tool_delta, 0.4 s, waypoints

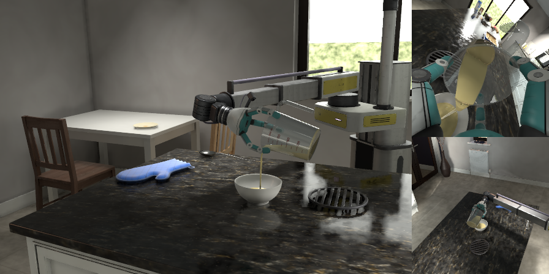R 198 278 1243, 85 26 -46, -45 -10 -89, 109, tips 0 -62 146, 55 35 147, -51 29 147. Camera 509, -1 23 97, 100 3 0

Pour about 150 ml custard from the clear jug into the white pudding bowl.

R502500499500501500485t500529498i460474493m539478491
